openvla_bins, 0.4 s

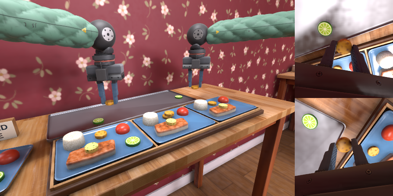R 216 -62 702, 4 95 31, 94 7 -34, 32. L -130 8 535, 5 95 31, 100 -2 -9, 32. Camera 1115, -5 -95 -31

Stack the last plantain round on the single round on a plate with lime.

161 139 76 130 162 139 70 130 146 59 130 138 132 71
